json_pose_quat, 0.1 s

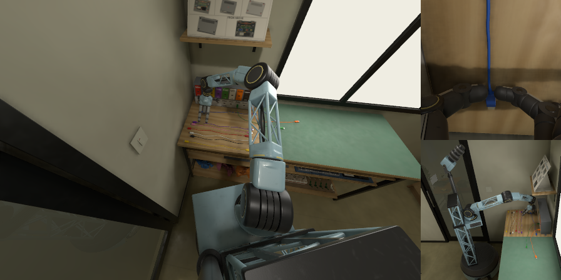R 893 54 783, 1 13 -99, -95 30 3, 8, tips 0 -17 158, 30 118 163, 0 15 160, -30 113 167. Base. Camera 11 188 1625, 56 -12 -82, -21 -98 0
{"arm": {"position": [0.893, 0.054, 0.783], "rotation": [0.041, -0.591, 0.804, 0.050], "gripper": 0.008, "thumb": [0.000, -0.017, 0.158], "index": [0.030, 0.118, 0.163], "middle": [0.000, 0.015, 0.160], "ring": [-0.030, 0.113, 0.167]}, "base": [0.000, 0.000, 0.000]}

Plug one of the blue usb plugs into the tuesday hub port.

{"arm": {"position": [0.893, 0.054, 0.785], "rotation": [0.042, -0.591, 0.804, 0.049], "gripper": 0.000, "thumb": [0.000, 0.006, 0.143], "index": [0.030, 0.110, 0.168], "middle": [0.000, -0.020, 0.134], "ring": [-0.030, 0.105, 0.172]}}
